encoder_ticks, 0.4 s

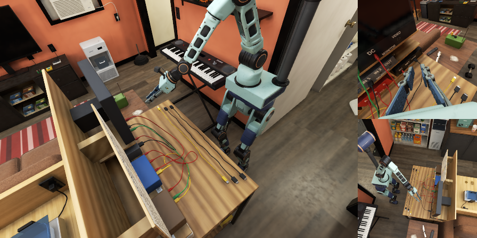R joints 2 20 -18 127 33 -16 -16, 561 -239 260, 62 -44 -65, -58 -81 -1, 23. Torso joints 428. Base. Camera 800 487 889, -32 -58 -74, -80 59 -11
2071,2275,1843,3489,2419,1871,1871,23,428,0,0,2048

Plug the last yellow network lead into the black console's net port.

1963,2390,1741,3484,2659,1805,1857,23,428,0,0,2048
